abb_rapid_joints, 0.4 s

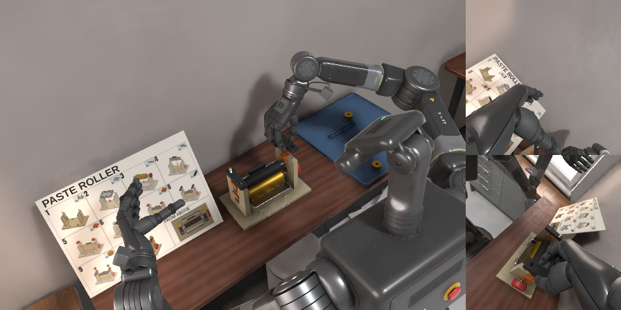R joints 108 30 -81 85 119 -81 -36, 478 -50 187, -1 -9 -100, -8 99 -9, 20, tips 15 29 125, 21 64 126, 4 64 125, -12 62 122, -27 60 109. L joints 37 38 54 129 87 -92 87, 355 367 360, 47 -88 7, -88 -47 -3, 96, tips 15 12 123, 21 -106 124, 4 -106 125, -13 -107 122, -28 -104 102. Torso joints 226. Base. Camera -253 456 1002, 66 -30 -69, -51 -85 -11
T_ROB_R: MoveAbsJ [107.8,29.8,-80.6,84.5,118.8,-80.8,-35.8], vmax, fine, tool0;
T_ROB_R: g_MoveTo 20.0;
T_ROB_R: Set_thumb [15.0,28.7,124.6];
T_ROB_R: Set_index [21.2,63.8,126.1];
T_ROB_R: Set_middle [3.9,63.7,125.2];
T_ROB_R: Set_ring [-12.2,62.5,121.9];
T_ROB_R: Set_little [-27.5,59.6,109.4];
T_ROB_L: MoveAbsJ [37.0,37.5,53.6,129.1,86.6,-91.8,86.5], vmax, fine, tool0;
T_ROB_L: g_MoveTo 96.0;
T_ROB_L: Set_thumb [15.0,12.0,123.1];
T_ROB_L: Set_index [21.1,-105.6,124.2];
T_ROB_L: Set_middle [4.0,-106.2,125.3];
T_ROB_L: Set_ring [-12.6,-106.9,121.5];
T_ROB_L: Set_little [-28.2,-104.4,102.2];
Set_torso [225.7];
Set_base [0.0,0.0,0.0];

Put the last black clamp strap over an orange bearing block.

T_ROB_R: MoveAbsJ [107.7,30.1,-80.9,84.9,119.2,-79.9,-36.2], vmax, fine, tool0;
T_ROB_R: g_MoveTo 5.0;
T_ROB_R: Set_thumb [14.6,38.9,121.6];
T_ROB_R: Set_index [20.9,57.6,124.5];
T_ROB_R: Set_middle [4.0,60.9,124.2];
T_ROB_R: Set_ring [-12.0,60.0,121.1];
T_ROB_R: Set_little [-27.5,59.5,109.4];
T_ROB_L: MoveAbsJ [37.1,37.6,53.6,129.0,86.6,-91.8,86.5], vmax, fine, tool0;
Set_base [-0.2,0.0,0.0];
